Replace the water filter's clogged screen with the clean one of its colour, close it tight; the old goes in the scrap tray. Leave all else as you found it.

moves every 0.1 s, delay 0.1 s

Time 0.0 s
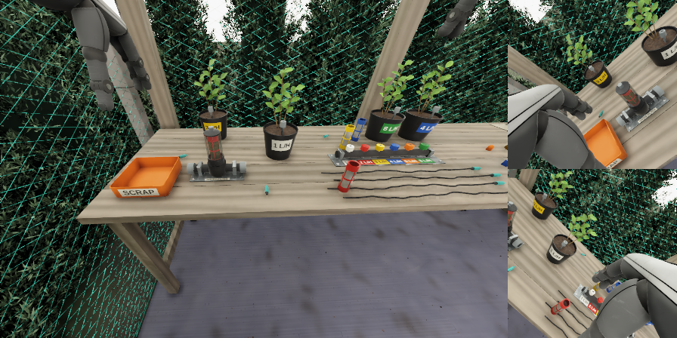C538 R570495308500600500492500600096t515488623i521606624m504606625e616499258 L451515320500600500509500400096t515512623i521394624m504394625e397500260

hold
R500496499e499501506 L500496499e501503505
R500489497e496499514 L500488498e503506511
R500481497501500500500e495490510 L500480498501500500500e507503514
R500475498e495482503 L500475498e510499513
R500474499e494478500 L501474499e512496512
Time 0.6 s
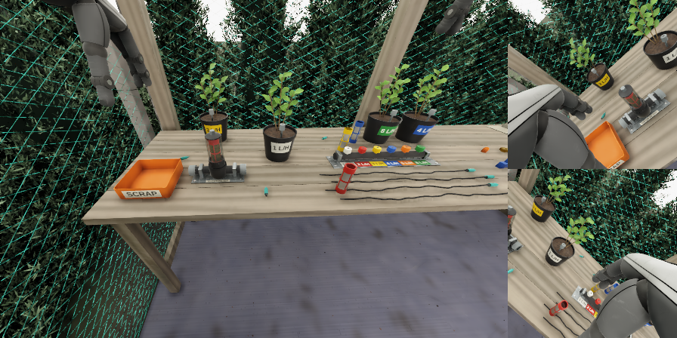C538 R570494309500600501491499600096t515488623i521606624m504606625e614502264 L451514322500600501509501400096t515512623i521394624m504394625e399506267

R500477502e495479499 L500478501e513496510
R500484504499500500500e497482499 L500485503e512498509
R500492504e500488499 L500493503499500500500e510503508
L500499502e506505507
R500501501
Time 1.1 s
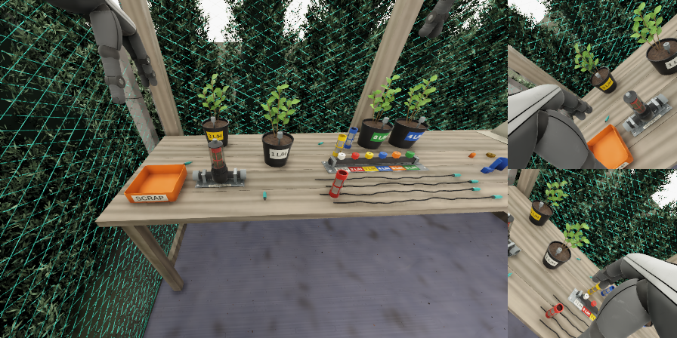C537 R569496316500600500491500600096t515488623i521606624m504606625e612503269 L451516328501600500509500400096t515512623i521394624m504394625e404516278

hold
hold
hold
B503500501
B512500502
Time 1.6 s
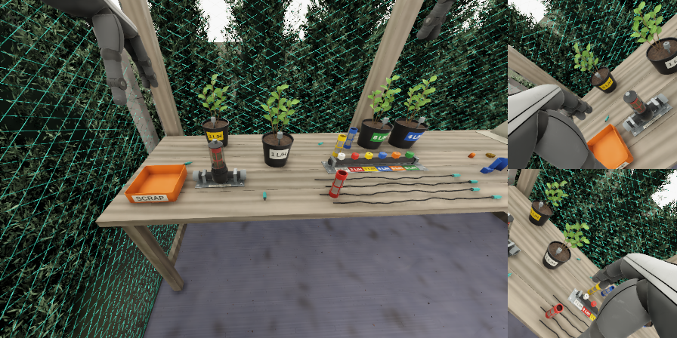C537 R569496316500600500491500600096t515488623i521606624m504606625e612503269 L450516328500600500509500400096t515512623i521394624m504394625e405517278

B524500504
B536500507
B546500509
B553500510
B559500510
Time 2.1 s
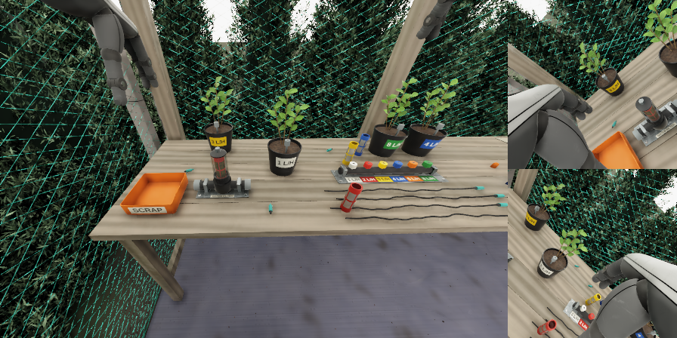C537 R569496316500600500491500600096t515488623i521606624m504606625e613503266 L451516328500600500509500400096t515512623i521394624m504394625e405517276

B562500511
B563501512
B561501512
B557500511
B552500509
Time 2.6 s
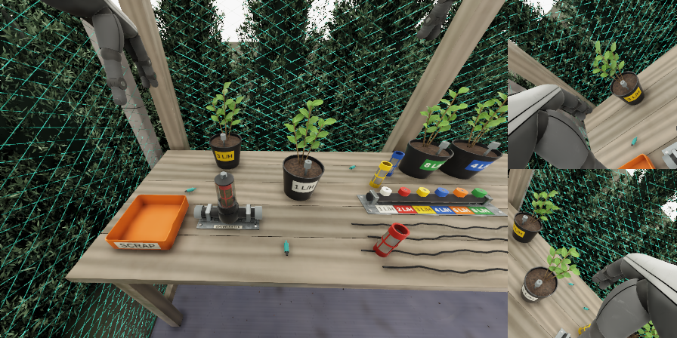C538 R569496316500600500491500600096t515488623i521606624m504606625e613503265 L450516328500600500509500400096t515512623i521394624m504394625e405516275

B544500508
B534500506
B523500504
B511500502
hold
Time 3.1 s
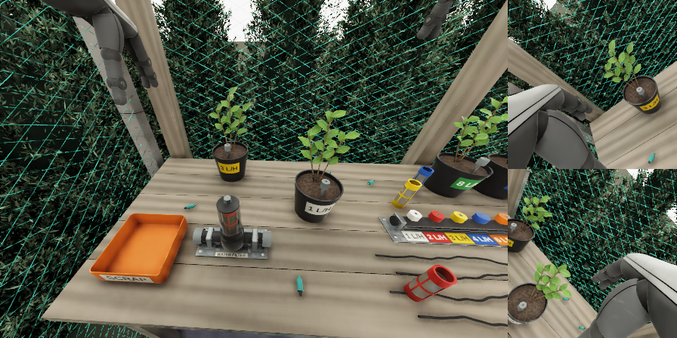C538 R569496316500600500491500600096t515488623i521606624m504606625e612503268 L450516328500600500509500400096t515512623i521394624m504394625e405516277

L500499498
hold
hold
hold
hold
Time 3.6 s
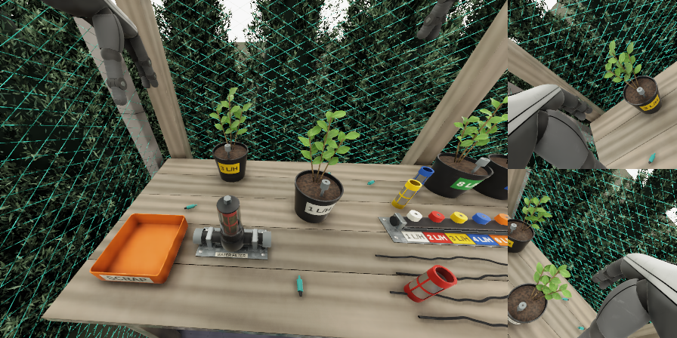C538 R569496316500600500491500600096t515488623i521606624m504606625e612503269 L450516328500600500509500400096t515512623i521394624m504394625e405516278

R499501500 L501501499500503500500m500501500
R491505501500499500500t500506501i500494501m500494500e500499499 L507507498500516500500t500494501i500506501m500506500e489500493
R481511502500498500500t500511501i500489501m500488500e499498499 L513513496500531501500t500489501i500511501m500512500e480498486
R474514501500497500500t500511501i500488501m500488500e497498502 L516516494500538500500t500492501i500507501m500512500e481504488
R471516502500496500500t500512500i500488500m500488500 L517517493500541499500t500494500i500505500m500505500e488515497
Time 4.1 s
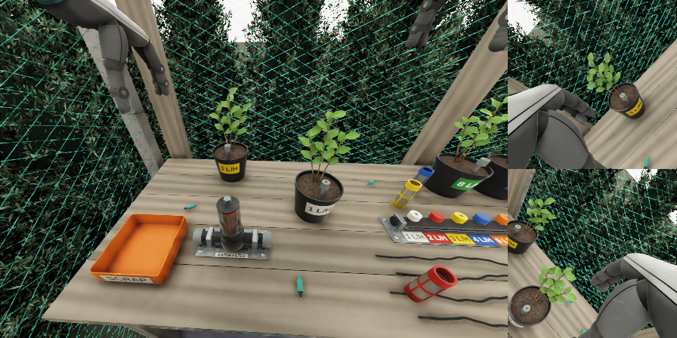C538 R564499316500600500489500599086t515496624i521596626m504598625e612502269 L454520327499600500479500402086t515504624i521403626m504403625e401516275

R470518503500496500500t500512500i500489500m500488500 L518519494500542499500i500502500e495521504
R469518503500496500500t500504500i500499500m500499500 L518520494500541500500t500487501i500508501m500503500
R469517502500496500500t500514500i500492500m500495500 L518519493500541500500t500498500i500502500m500502500
R470517502500496501500t500503500i500497500 L517520493499541500500t500492500i500505500m500504500
R474515502500497501500t500509500i500494500 L517521494500541500500t500504499i500498499m500499500
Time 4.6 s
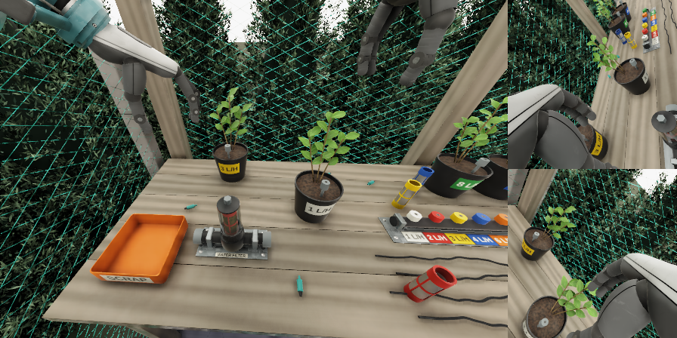C538 R548508317500600500482500598058t515512625i521584626m504586625e608503274 L464530323500600500417500444072t515495625i521409626m504408625e399526277

R480512502500497500500t500497500i500501500 L517522493500541500500m500499500
R489506501 L517522492500542500500m500499500
L518522493500542500500
L518523493500541500500e528508514
L517524492500541500500e525500511
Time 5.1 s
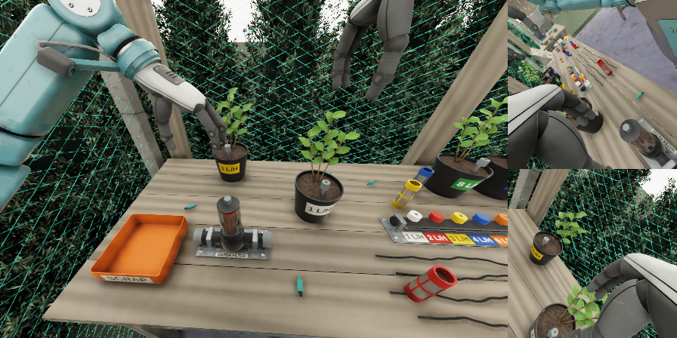C538 R540512318500600500479500598058t515511625i521583626m504584625e605504277 L473542319500600500402500518076t515498624i521408625m504408625e410535285

L517525492500541500500e523490508
L517525493500541500500e525485507
L517525493501541500500e529487507
L517526492501540500500e531489506
L515525493500537500500e531488504
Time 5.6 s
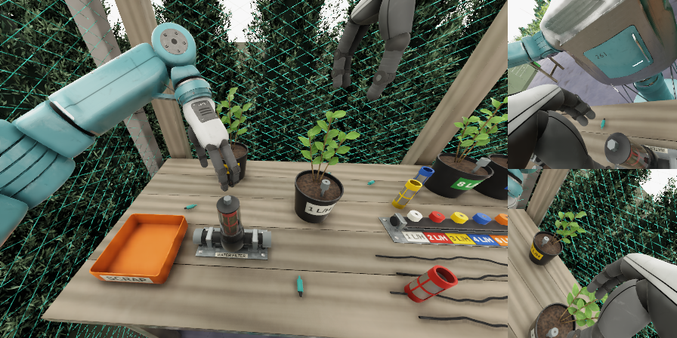C538 R540512318500600500479500598058t515511625i521583626m504584625e605503277 L482555315500600500441500581076t515498624i521408625m504408625e424531290

L513521494500531500500e527489502
L507512496500519500500e515493500
L502504499
hold
hold
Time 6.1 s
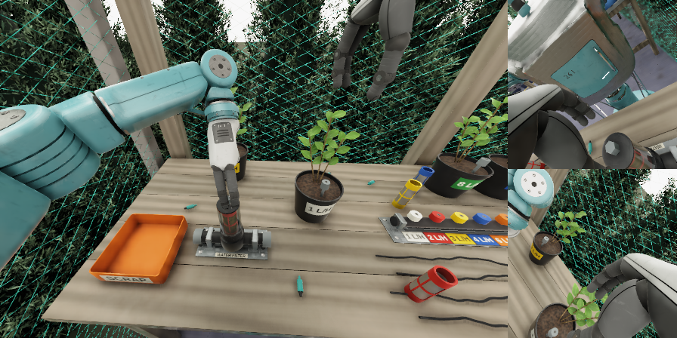C538 R540512318500600500479500598058t515511625i521583626m504584625e605503277 L486562313500600499475501597076t515498624i521408625m504408625e435527291

L500511501t500495500i500504500m500503500
L500523501t500493500i500506500m500505500
L500532501i500506500m500505500
L500534501i500505500m500505500
L500529501t500496500m500501500
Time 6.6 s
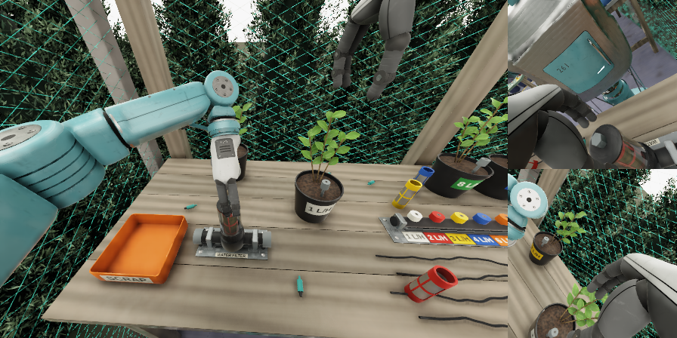C538 R540512318500600500479500598058t515511625i521583626m504584625e605503277 L486572313500600499474501597064t515492624i521414625m504413625e434532292

L500521501t500490500i500506500m500503500e498508500
L500511500t500500501i500501500m500502500
Lt500503500i500499500
Li500498500
hold
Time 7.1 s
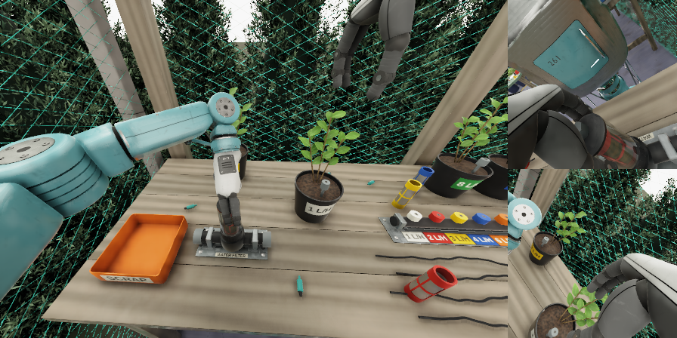C538 R540512318500600500479500598058t515511625i521583626m504584625e605504277 L486580313500600499474500597059t515490624i521417625m504416625e433536292

Lt500497500i500503500m500503500
Lt500494500i500505500m500505500
Li500505500m500505500
L500500500501499500500t500495500i500500501m500505500
Lt500496500i500499500m500501500
L500500501500499500500t500496500i500504500m500502500
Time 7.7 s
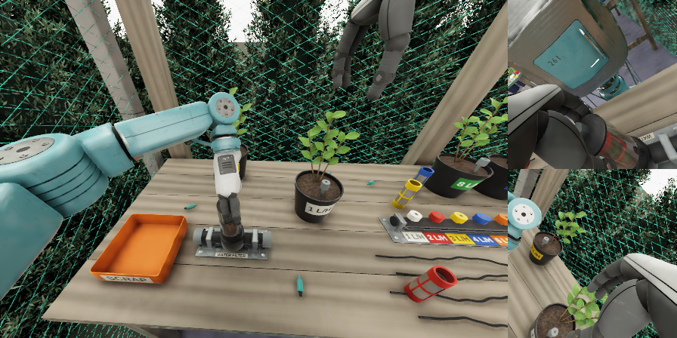C538 R540512318500600500479500598058t515511625i521583626m504584625e605504277 L486580313500600500474500596051t515485624i521419626m504420626e432536292

L500500501500497500500t501485498i500512499m500506499
L500500500500493500500t502475494i499519497m500511497
L500500500500485500500t502472493i499520496m500512497
L500500501500468500500t504470493i499521496m500513497
L500500501500451500500t507470493e452499487
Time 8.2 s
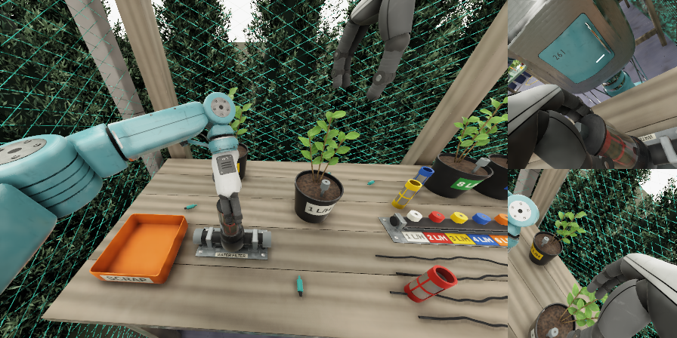C538 R540512318500600500479500598058t515511625i521583626m504584625e605504277 L486580313500600500463500593047t512483624i522421625m505421625e429537291

L501500501500442499500t508470492
L501500501500440499500e448491478
L500500501500441499500
L500500501500443499500e465473476
L500500500500450499500
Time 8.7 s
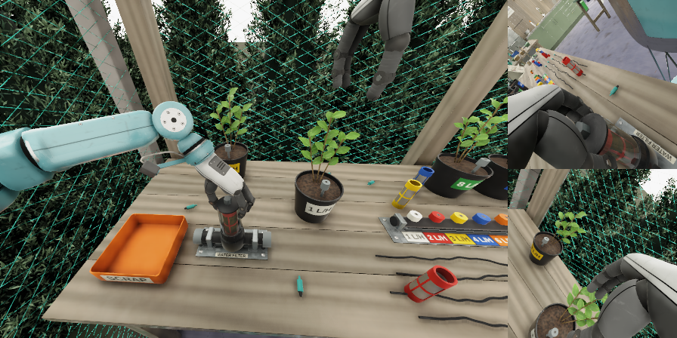C538 R540512318500600500479500598058t515511625i521583626m504584625e605504277 L486580313499600500402499520047t517483624i522421625m504422625e405533282

L501500500500456499500
L501500501500460499500
L501500501500461499500t500469492m500510497e507468493
L501500501500460499500e514468496
L501500501500459500500
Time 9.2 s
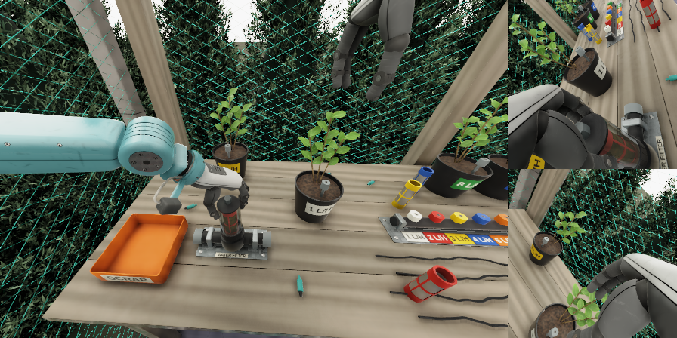C538 R540512318500600500479500598058t515511625i521583626m504584625e605504277 L486580313499600500418500442047t517484624i521422625m504423625e400517275

L501500501500455500500
L500500502500450500500
L500500502500445500500e546484514
L500500502501442500500
L500500503501440501500e557491513
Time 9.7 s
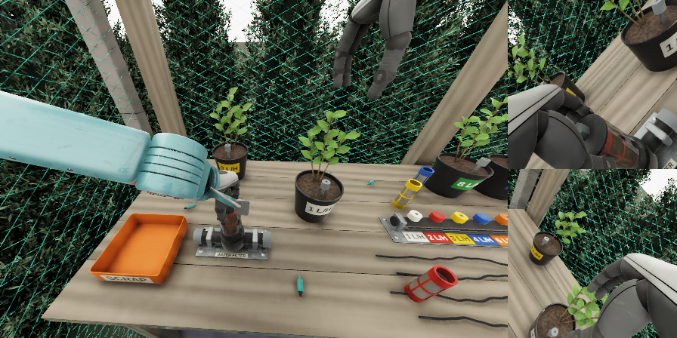C538 R540512318500600500479500598058t515511625i521583626m504584625e605503277 L486580313500600499490499401047t515484624i521422625m504423625e415506279

L500500503500440501500
L500500502500440501500
L500500502500441501500e545509508
L500500501500457501500
L500500501500480501500t507468492i499517496
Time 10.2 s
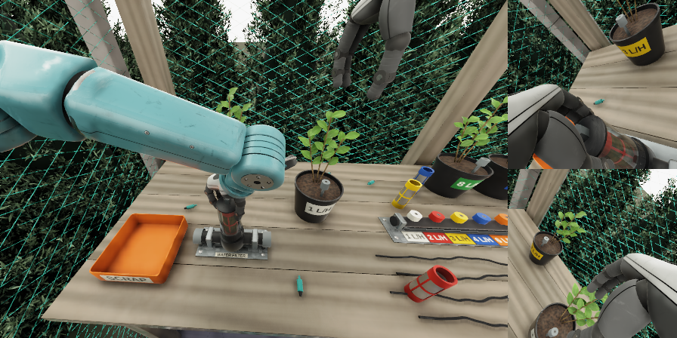C538 R540512318500600500479500598058t515511625i521583626m504584625e605503277 L487579313501600500583499444047t512485624i521423625m504423625e441506284

hold
hold
Lt506471493i499516497m501509498
L500500500500502501500t502487498i500507499m500504499
L500500500500506501500t499500500i501500500m500499500
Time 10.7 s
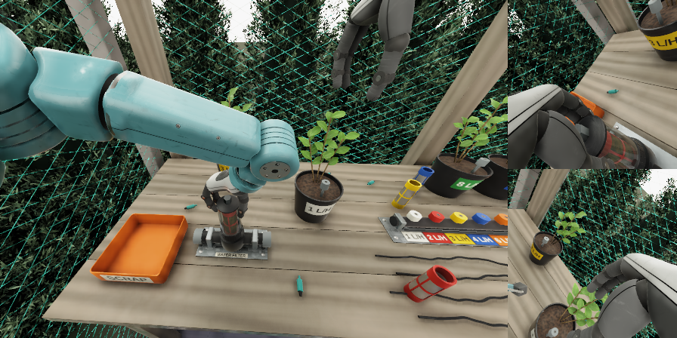C537 R540512318500600500479500598058t515511625i521583626m504584625e605504277 L487580313501600500591500459047t513485624i520423625m504423625e444507285

L500500500499512500500t499501500i500499500
L500500500499530500500t499501500i500498500m500498500
L500500500499549501500t500501500i500498500m500498500e467492494
L500500499500558501500t500503500i500496500m500496500
L499500499500559500500t500503500i500498500e448500490
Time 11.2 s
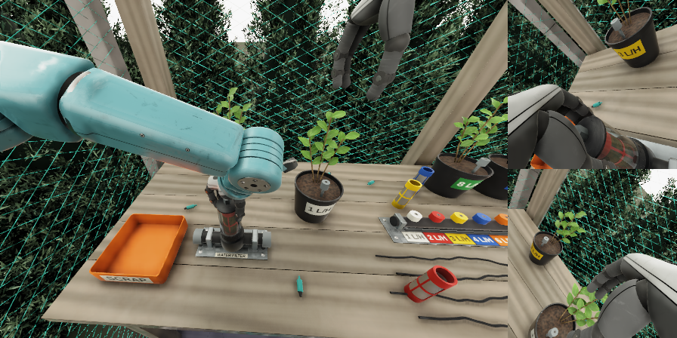C538 R540512318500600500479500598058t515511625i521583626m504584625e605504277 L487579313500600500565500424053t513488624i521420625m503421625e436505283

L500500499499559500500m500499500
L500500499500559500500t501501500e446512486
L500500500500555499500t501499500m501500500
L499500501500550499500t502498500e463510485
L499500501500545500500
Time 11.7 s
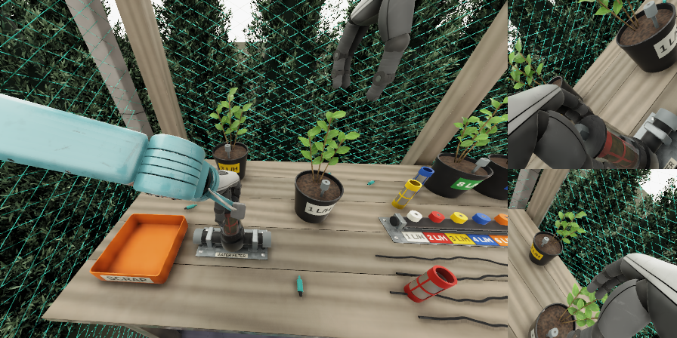C538 R540512318500600500479500598058t515511625i521583626m504584625e605504277 L487580313500600500465500406058t514491624i521418625m504418625e409509277

L500499501500540500500
L500500501499537500500
L500500501500536500500t500499500e493521504
L500500501500538499500
L500501500500539500500e502530512
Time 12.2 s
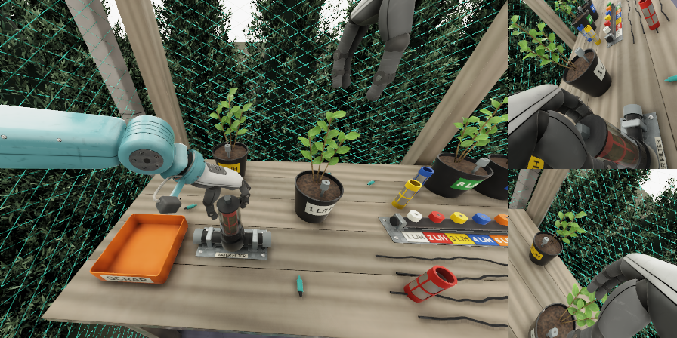C538 R540513318500600500479500598058t515511625i521583626m504584625e605504277 L486580313500600500411499455056t515489624i521418625m504418625e400516275

R500501500 L500501500500542500500
L500500500500550500500
L500500500500557500500e534522523
L501501500500559500500
L501500500501560500500e553507522
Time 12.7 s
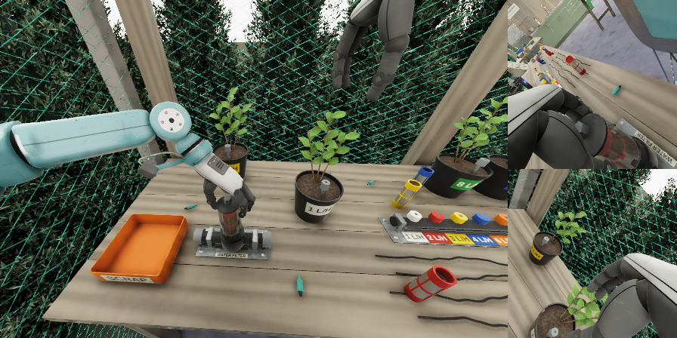C538 R540513318500600500479500598058t515511625i521583626m504584625e605504277 L486580313500600500407500537056t515489624i521418625m504418625e408531284

L500500500501560500500
L500500500501552501500
L500500500500530501500
hold
L499501500501502501500
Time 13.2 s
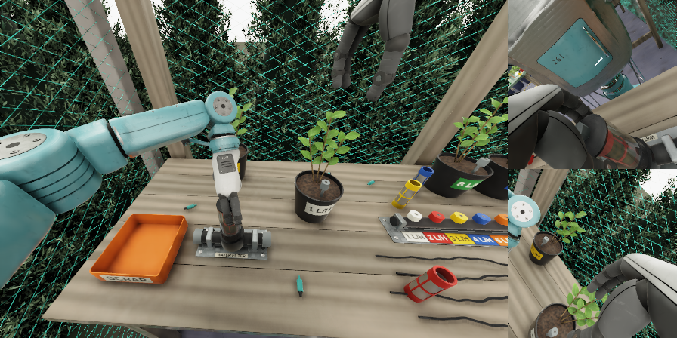C538 R540512318500600500479500598058t515511625i521583626m504584625e605504277 L487579313501600499473501596056t515488624i521418625m504418625e432534292

hold
hold
L500500500500499501500t500496500i500504500m500504500
L500500500500498500500t500495500i500505500m500505500
L500500500500498500500t500495500i500505500m500505500
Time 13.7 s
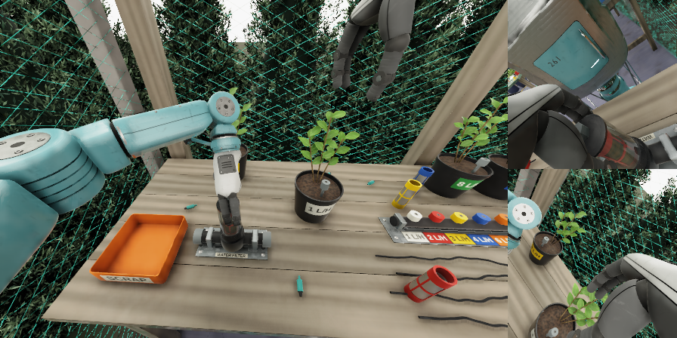C538 R540512318500600500479500598058t515511625i521583626m504584625e605504277 L486579313500600500474500597054t515488624i521419625m504419625e432534292

L500500501500493500500t500499500i500501500m500499500e493496498
L500499501501473500500t501491499i500505499m500502499
L499499501501452500500t502482497i500511498m500505499
L499498500500442500500t502476495i499516497m500508498e445494483
L500497500500440500500
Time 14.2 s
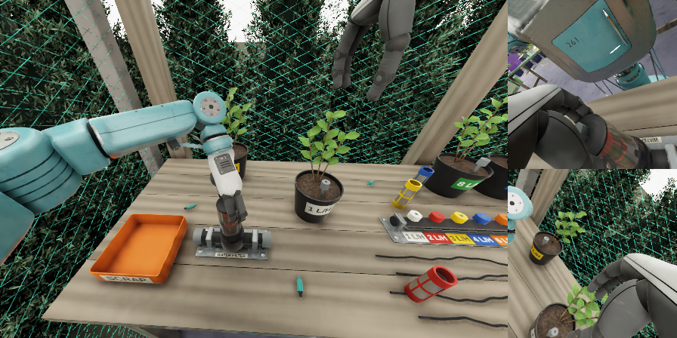C538 R540512318500600500479500598058t515511625i521583626m504584625e605504277 L486579313500600501440499580049t515484624i521421625m504421625e422534290

L500496500500440499500t502477495i499517497m500510498e453482475
L500496500500442499500e464474475
L501496500500449499500e478463477
L501496500501456499500e491459480
L500496500501460499500e501457483
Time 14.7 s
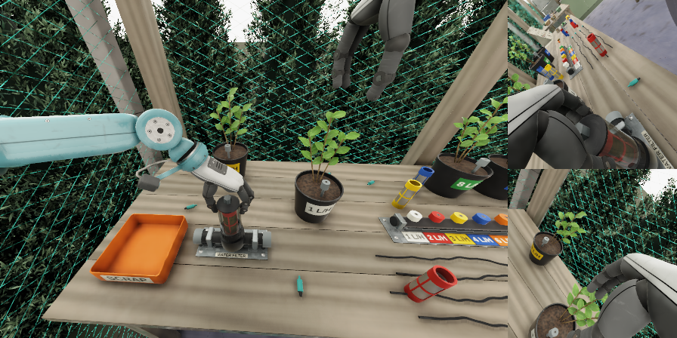C538 R540512318500600500479500598058t515511625i521583626m504584625e605504277 L486579313499600499401499489047t515484624i521422625m504422625e401522278

L500496500500463499500e510456485
L500496500500464499500e515465490
L501496500500465499500e510486498
L501497500500462500500e506506508
L500497500500454500500e513512515
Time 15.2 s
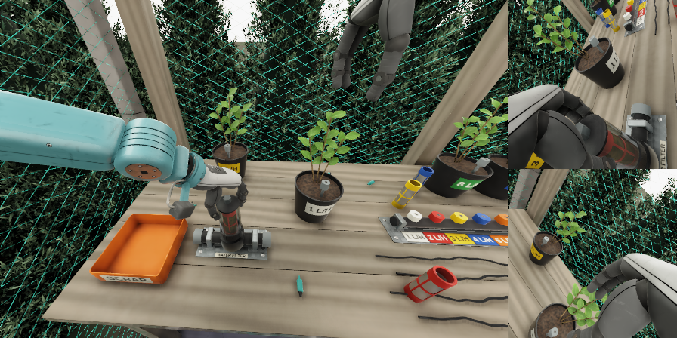C538 R540513318500600500479500598058t515511625i521583626m504584625e605504277 L486579313500600500430499429047t515484624i521422625m504423625e405505272

L500496501501447500500
L501496501501442500500
L501496501501440500500e555487514
L500496501501439500500e556490511
L500496501500439500500e554495508
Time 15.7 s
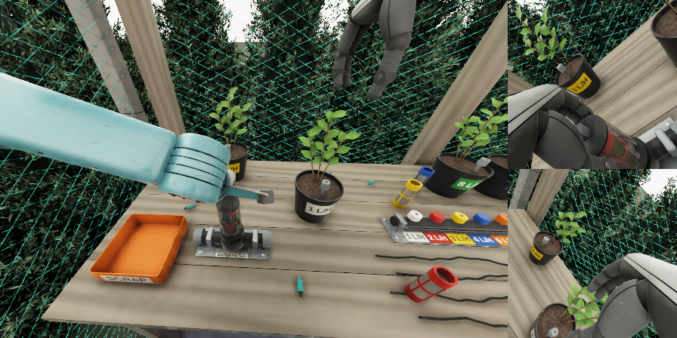C538 R540512318500600500479500598058t515511625i521583626m504584625e605503277 L486579313500600499518499402047t514485624i521422625m504423625e423505280

L500496501500439500500e550499505
L500496501500445500500e542501502
L500496500501466500500t504475495m501507498
hold
L500496501500498500500
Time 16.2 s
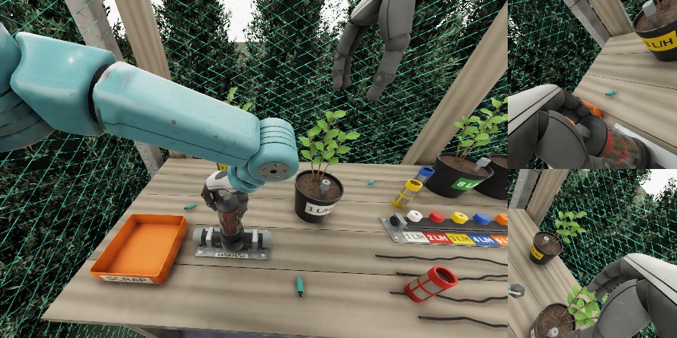C538 R540512318500600500479500598058t515511625i521583626m504584625e605503277 L486579313500600500590500457047t514485624i521422625m504423625e445505283

hold
hold
Lt503482498i500511499m500506499
L500497501500501500500t501495500i500503500m500502500
L500497501500506500500t500501500i500499500m500499500
L500497501500513500500t500501500i500499500m500499500
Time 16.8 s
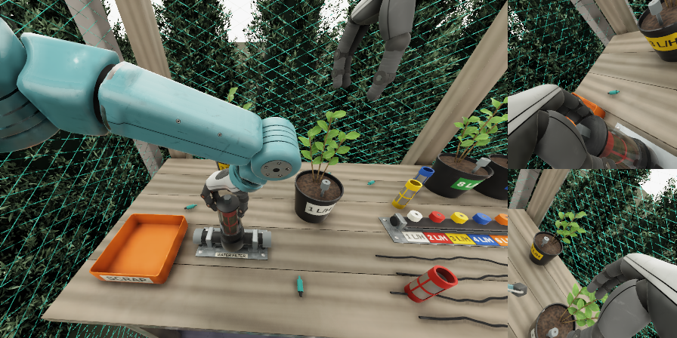C538 R540512318500600500479500598058t515511625i521583626m504584625e605504277 L486578313500600500590500457049t514486625i521422626m504422626e445505283

L500499500499531500500t500501500i500498500m500498500
L500501500499548500500t500502500i500498500m500497500
L499501499499557499500t500502500i500497500m500497500e453495492
L499501499500559499500t500502499i500499499
L500501499500560500500e444507489
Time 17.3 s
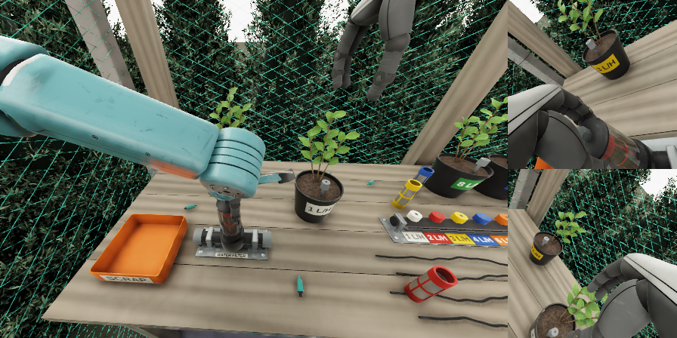C538 R540512318500600500479500598058t515511625i521583626m504584625e605504277 L487578313500600500538500407056t514489625i521418625m504419626e431502281

L500502499500559500500
L500502499499554500500t500499501i500500501e452515487
L499502500499550500500t501499501e465511487
L500500501500545499500
L500500501500540499500t501499500
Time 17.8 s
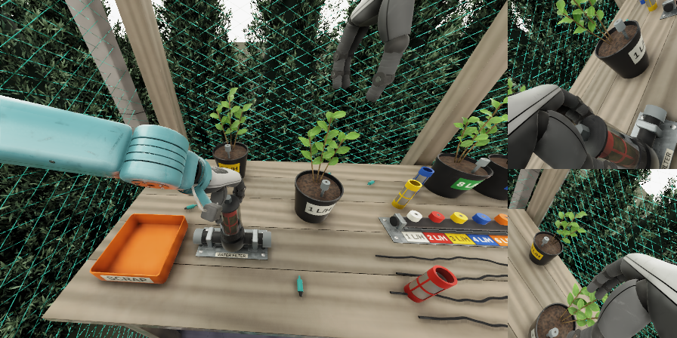C538 R540513318500600500479500598058t515511625i521583626m504584625e605504277 L487579313499600500442499419056t515489625i521419626m504418626e406508275

L499501500499537499500e487515499
L499500501500536500500
L500500501500538500500
L500501500500540500500
L500501500500542500500e510530516
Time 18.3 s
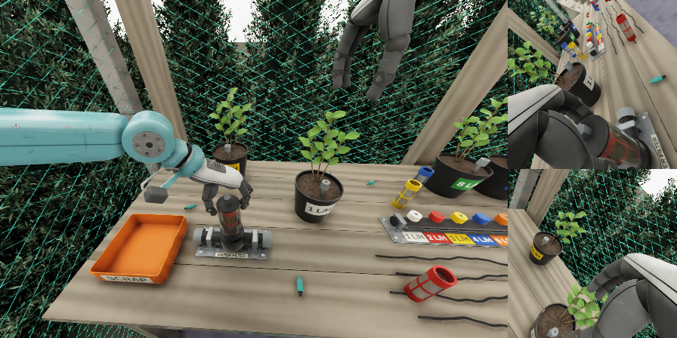C538 R540512318500600500479500598058t515511625i521583626m504584625e605504277 L486578313500600500403500475055t515488625i521419626m504418626e400518276

L500501500500549500500
L500501500501556500500e534523524
L500501500501560500500
L500501500500560500500e553509522
L501501499500560501500
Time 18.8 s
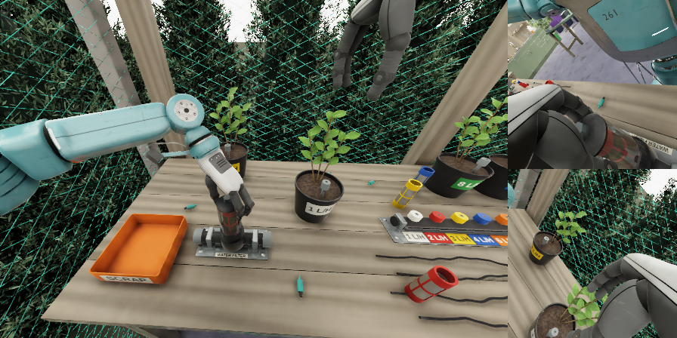C538 R540512318500600500479500598058t515511625i521583626m504584625e605503277 L486579313501600500424501565056t515488625i521418626m504418626e413532286

L500500500501552501500
L500500500501530501500
L499501500501510501500
L499501501501502501500
hold
